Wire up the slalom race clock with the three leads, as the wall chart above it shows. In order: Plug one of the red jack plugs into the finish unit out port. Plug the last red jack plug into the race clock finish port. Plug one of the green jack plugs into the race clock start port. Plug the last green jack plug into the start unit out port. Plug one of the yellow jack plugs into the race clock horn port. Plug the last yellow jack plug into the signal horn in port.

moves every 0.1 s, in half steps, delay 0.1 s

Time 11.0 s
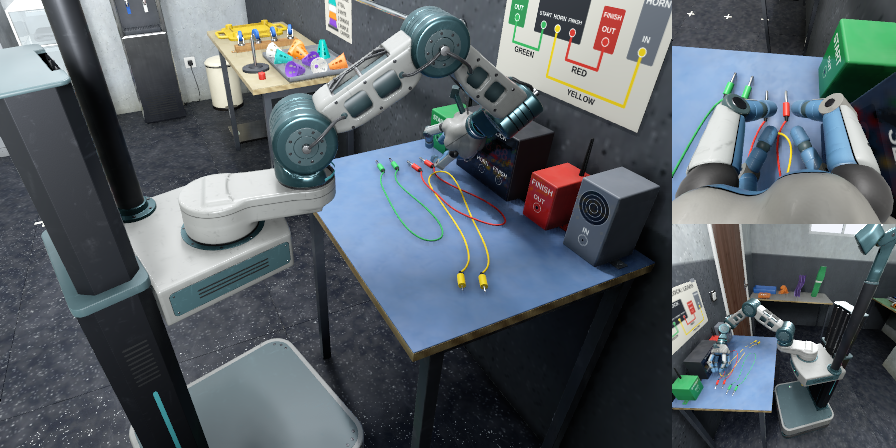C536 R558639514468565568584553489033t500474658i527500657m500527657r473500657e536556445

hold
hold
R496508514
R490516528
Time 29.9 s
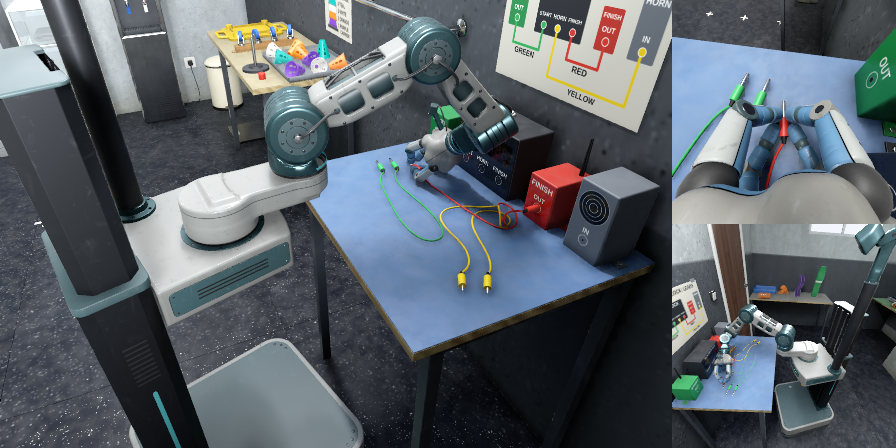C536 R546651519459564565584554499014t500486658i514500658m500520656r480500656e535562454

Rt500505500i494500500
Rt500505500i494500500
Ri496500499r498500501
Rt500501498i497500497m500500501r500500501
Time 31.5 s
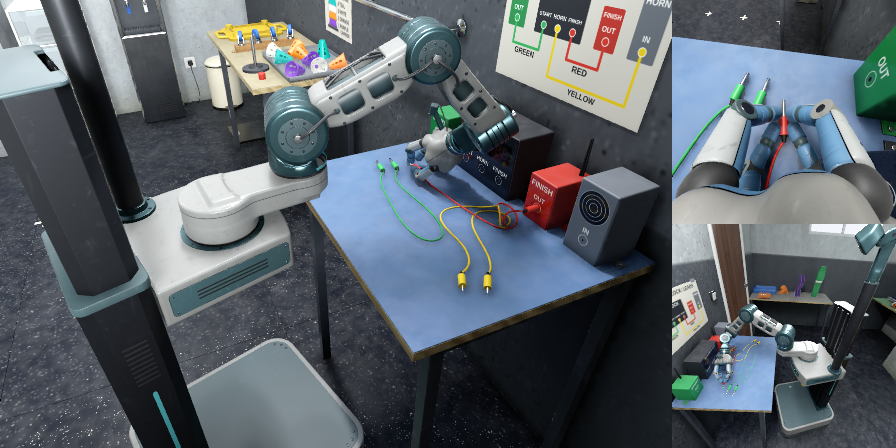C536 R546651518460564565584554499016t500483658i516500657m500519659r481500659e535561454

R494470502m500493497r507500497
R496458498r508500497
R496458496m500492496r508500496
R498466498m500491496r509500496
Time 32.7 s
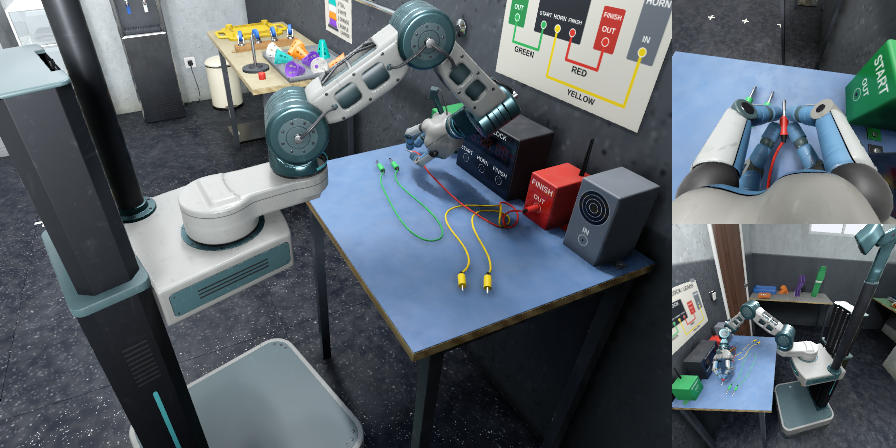C536 R545641518460564565584554498016t500483658i516500657m500519658r481500658e531555453

R514498474500532500500m500488494
R520496464500544500500
R522496456500552500500r512500494
R522496452500556498500m500487494r513500494
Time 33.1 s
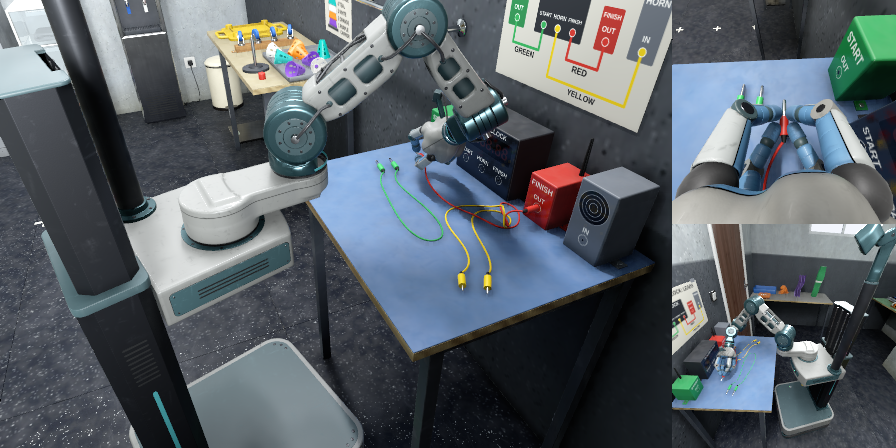C536 R549641512478564574580555476016t500483658i516500657m500518658r482500658e527549448

R522498452500558500500
R522498452500560500500r513500493
R524498454498560500500m500486494r514500493
R524496454498558500500
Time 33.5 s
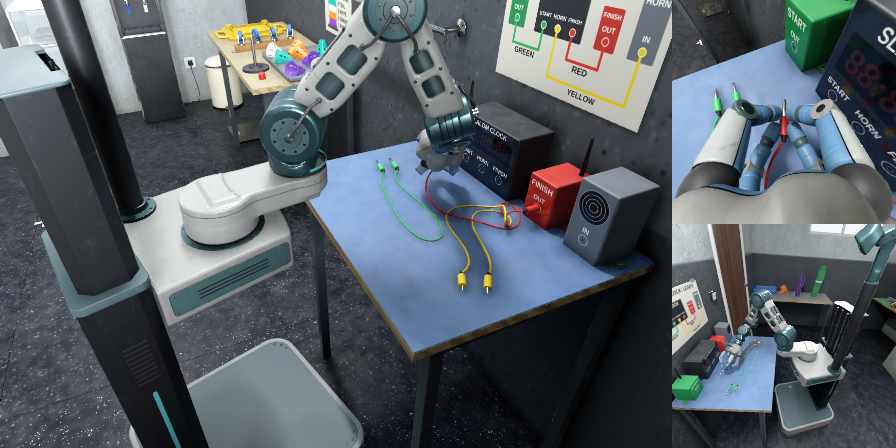C536 R554640502512564576563555444016t500483658i516500657m500518658r482500658e519540441

R524496456500558500500m500486493r514500493
R524498456500558500500m500485493e454484512
R524498456498558500500r515500493e444488528
R524496458498558500500e438490538
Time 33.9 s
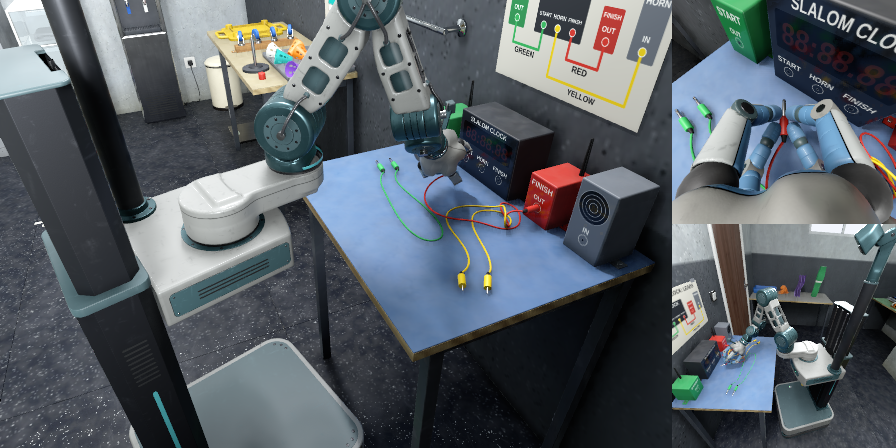C536 R561639490546564561529554421016t500483658i516500657m500518658r482500658e507535443

R526496458500560500500m500485492e438492546
R526498458500560500500m500484492r516500492e436496554
R528502466498552500500e450500554
R534508476498544500500e468506552
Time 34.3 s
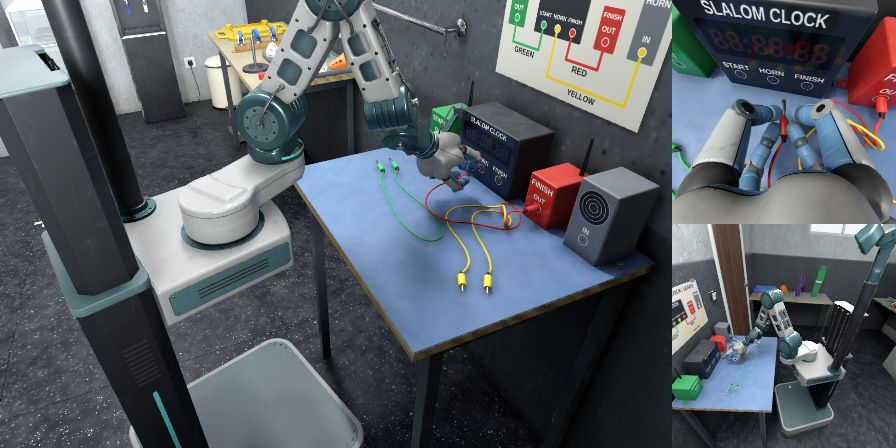C536 R566639482565564541498555416016t500483658i516500657m500518658r482500658e497534450

R538514490498528500500
R536518506498512498500r517500491
R526516510m500483491
hold
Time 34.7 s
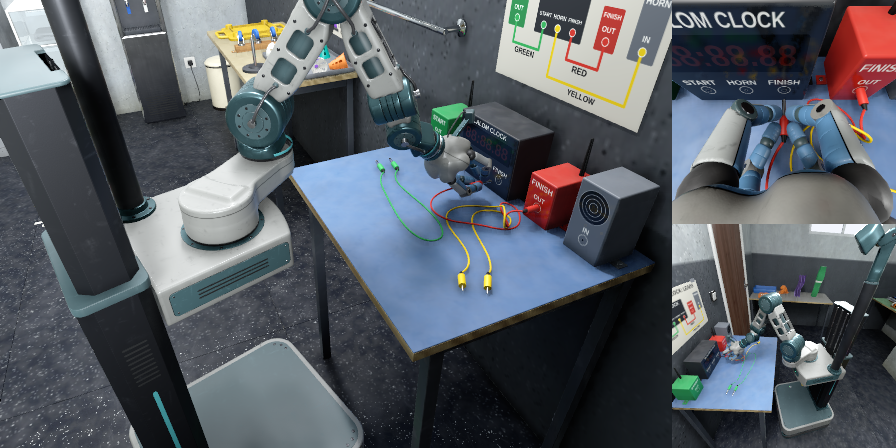C536 R574643480571564529484554418016t500483658i516500657m500518658r482500658e497537458

Rr518500491
hold
Rm500482491
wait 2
R508500502m500482490r519500490
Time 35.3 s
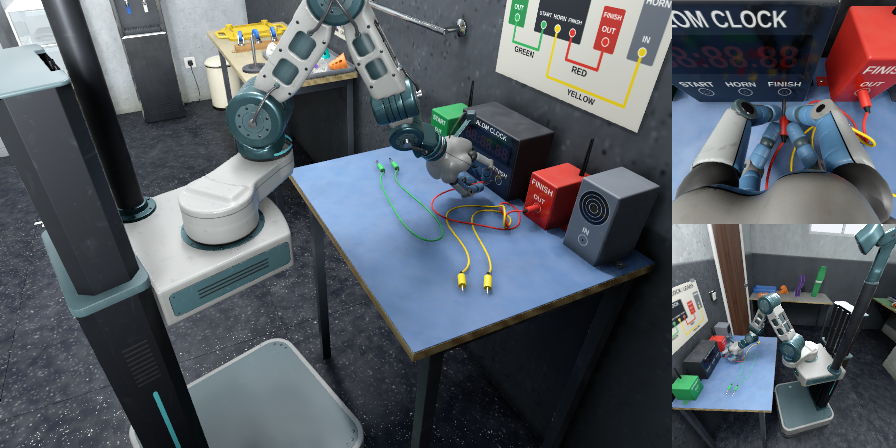C536 R574643480571564529484554417016t500483658i516500657m500518658r482500658e497537458

R518500506
R520500506m500481490
R516500506
R514500504r520500490
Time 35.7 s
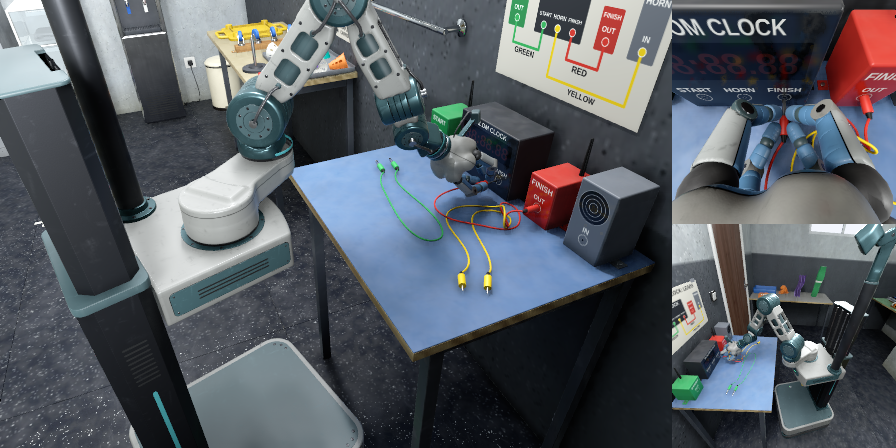C536 R577643481571564529485554417015t500483658i516500657m500518658r482500658e498538459

R512500504
R512500504m500481490
R512500504
R512498506m500480489r521500489
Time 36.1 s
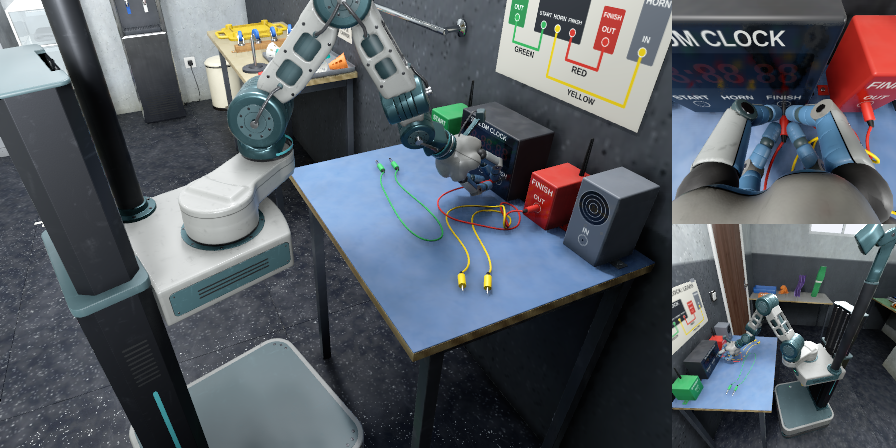C536 R580643482571564529485554417015t500483658i516500657m500518658r482500658e499539459

R516498506
hold
R508500502
hold
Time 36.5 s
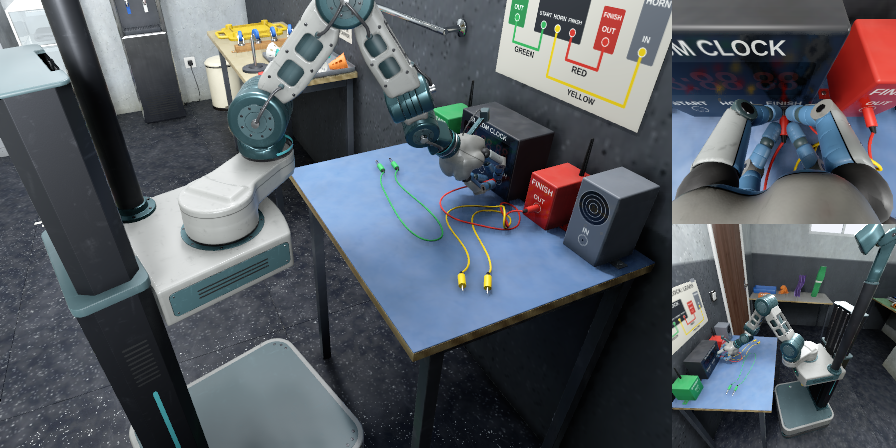C536 R582643483571565529484554417015t500483658i516500657m500518658r482500658e500539460

Rm500479489
Rm500488494r513500494
Rm500506499r494500499
hold
Rm500506499r494500499
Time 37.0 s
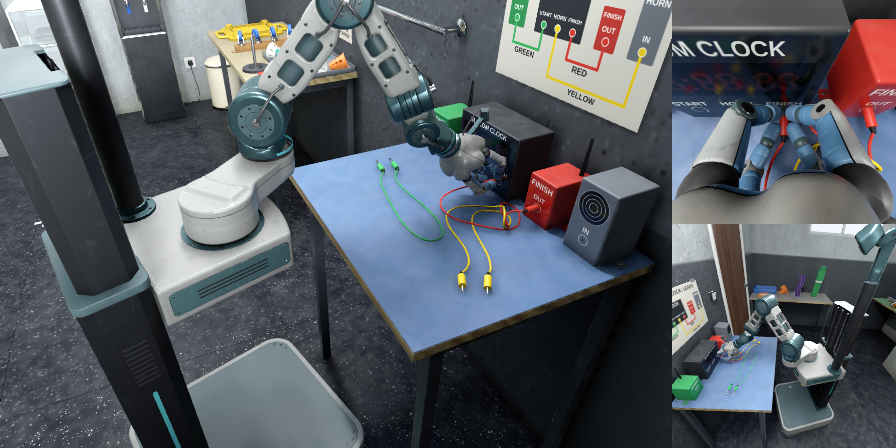C536 R582643483571564529484554417018t500483658i516500657m500520657r480500658e500539460

Rm500507500r493500500
Rm500503501r496500501
Rr498500501
hold
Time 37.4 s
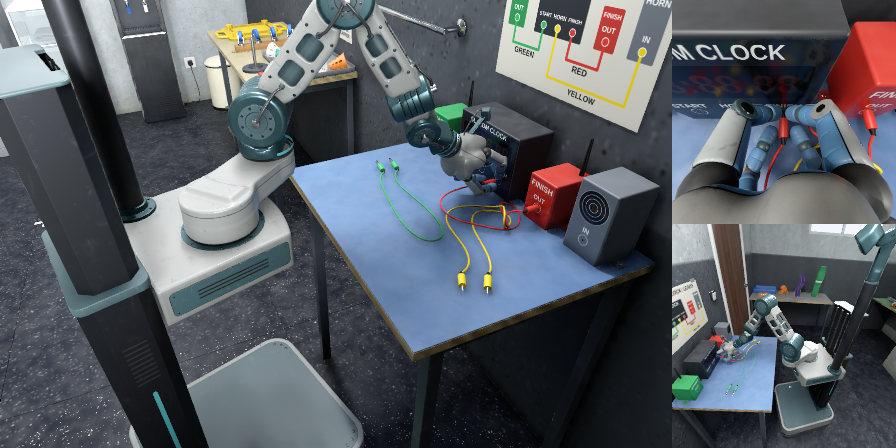C536 R583643483571564529485554417024t500483658i516500657m500526658r473500658e500539460

Rr501500500
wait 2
R494500498498500506500
R486502496496500512500
R482502494494500514500
R482502492494500516500
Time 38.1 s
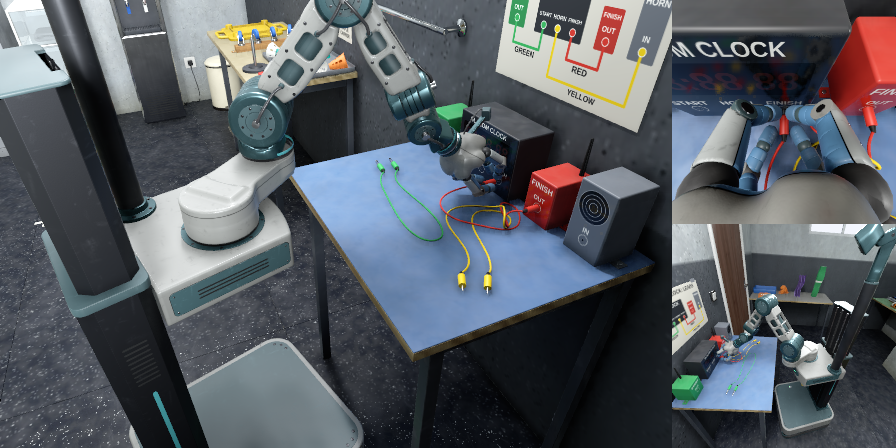C536 R581643483569567528482552417024t500483658i516500657m500526658r474500658e499538460

R482502492494500516500
R482502492492500516500
R482502492492500518500
R484502492494500516500
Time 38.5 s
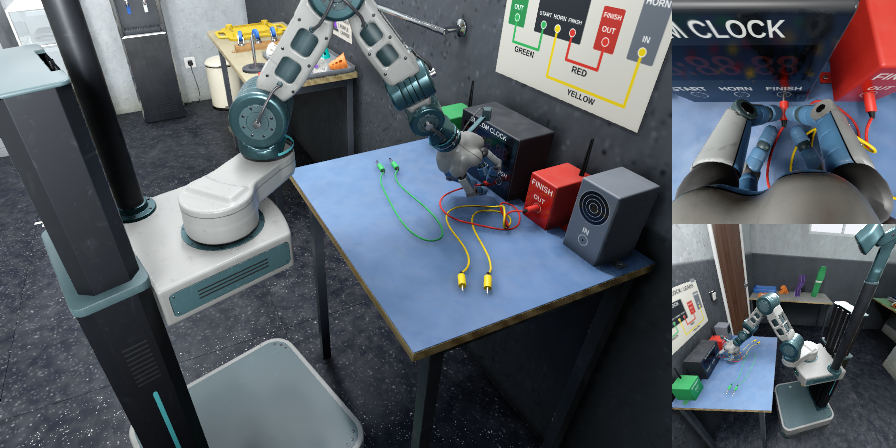C536 R576644481559577524476545414024t500483658i516500657m500526658r474500658e495535462

R488504494494500514500
R492506498494500512500
R496506500496500510500
R498508498498500508500
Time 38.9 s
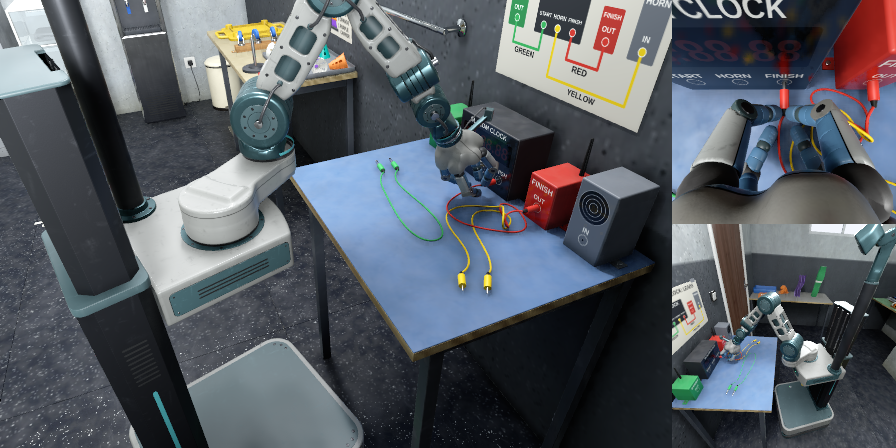C536 R574645480551583521472539412024t500483658i516500657m500526658r474500658e495535462

R500508500496500508500
R502506500496500506500
R506504502498500504500
R510502504
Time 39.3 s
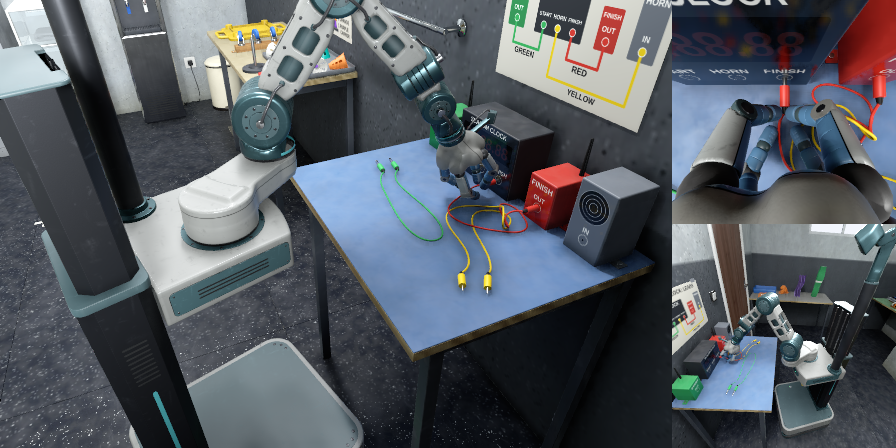C536 R574646480547586519470536412024t500483658i516500657m500526658r474500658e497536463

R512500506
R514498506
R520498508i502500501
R524498510
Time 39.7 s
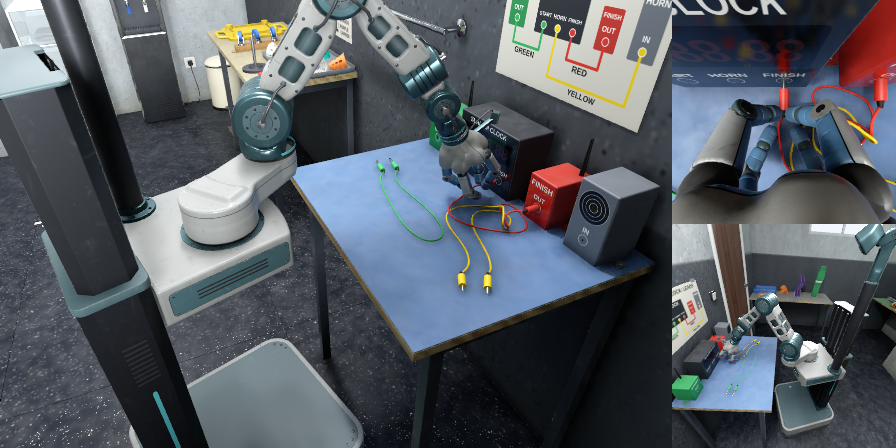C536 R575647480546587519469535412023t500484657i515500657m500526658r474500658e498536463

R528496512i503500502
R530498512i502500501
R520498508i501500501
hold
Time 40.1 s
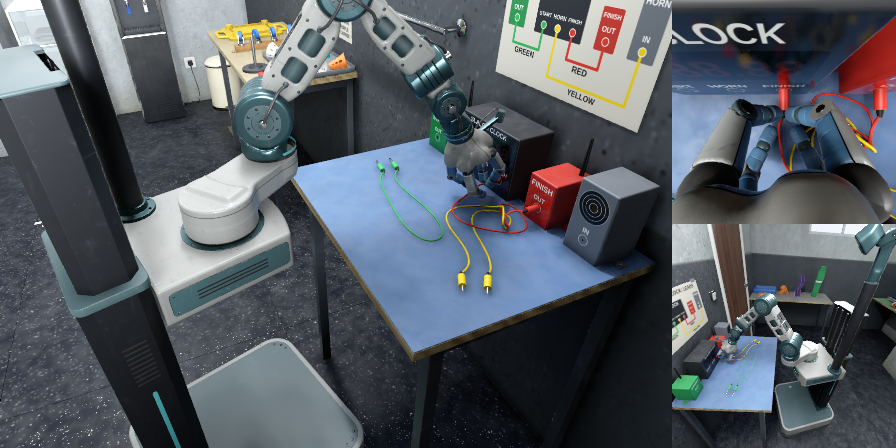C536 R578646481545587518469535411023t500484657i515500656m500526658r474500658e499537464

hold
R508498504t500488500i514500501
R498498500t500486500i516500501
R488492496t500485500i517500501
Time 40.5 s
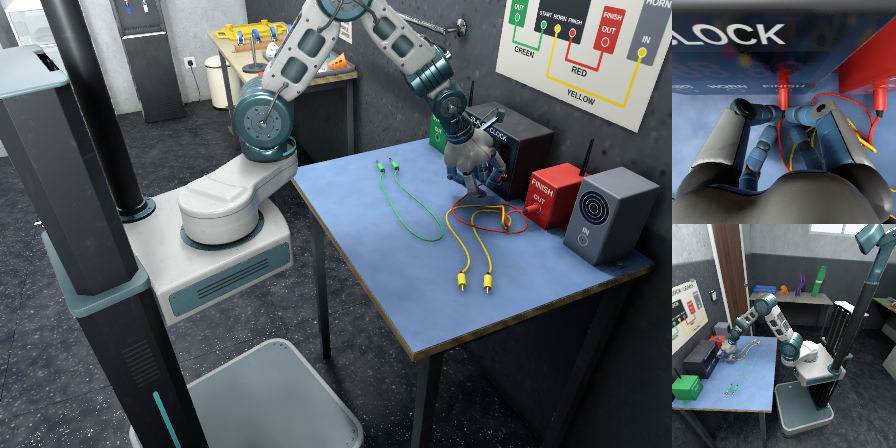C536 R578646482546587519470535412031t500476657i523500657m500526658r474500658e499537464

R474484490t500495500i508500500
R464462490500496500500t500501500i499500500r500500499
R454446494502488500500t500504500
R446460514508470496500
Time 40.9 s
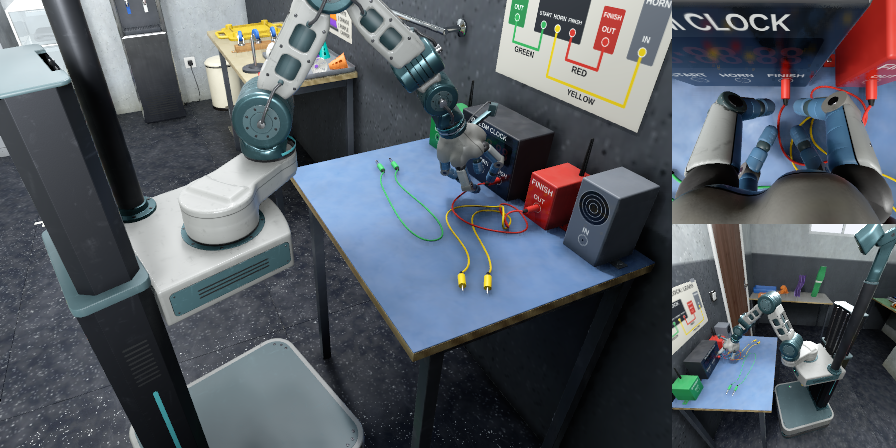C536 R572640480546586520472536411036t500471657i529500657m500526658r474500657e494534463

R444486534512452494500i498500500
R446504544514442494500
R446506548516440494500
R446506550516440494500
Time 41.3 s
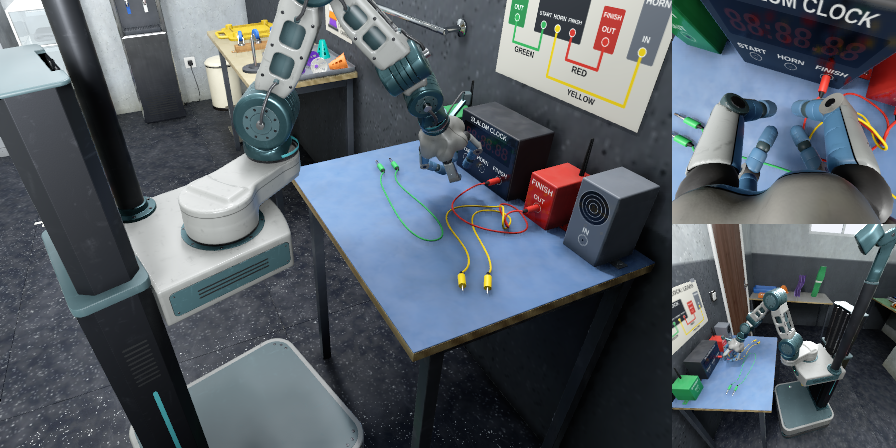C536 R559637489537581545510545411033t500474657i527500657m500526658r474500657e490530457

R448508550516440494500
R448508550516440494500
R448506550516440494500
R448506550516440494500
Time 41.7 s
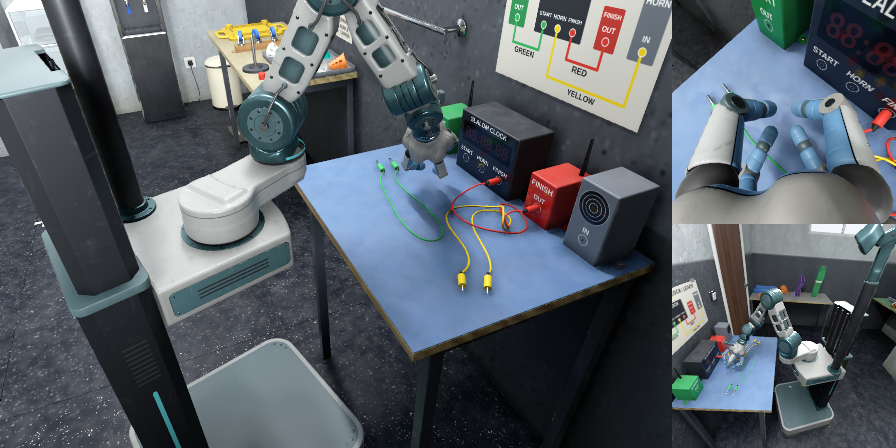C536 R547639501517574565548551429033t500474657i527500657m500526658r474500657e499534452

R450508550516440494500e548534496
R450508548516442494500
R454506546514448494500
R466504534510460496500
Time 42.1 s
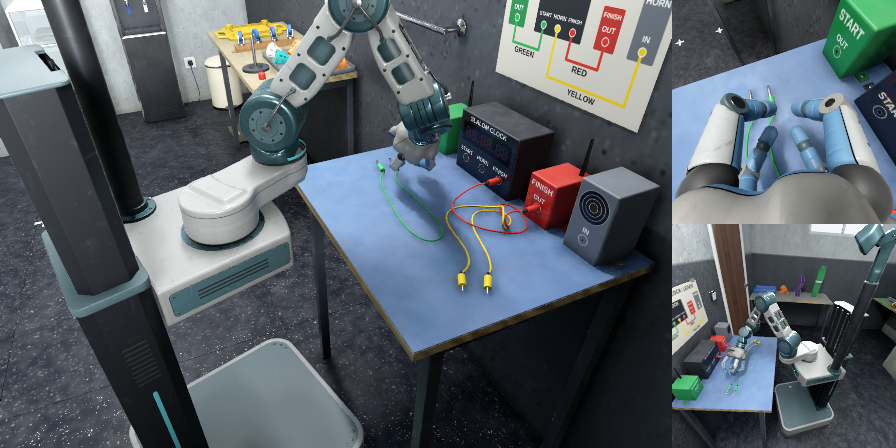C536 R537640510494567574572554457033t500474657i527500657m500526658r474500657e506539452

R476504524506472498500
R488502512504486498500
R496500504
hold
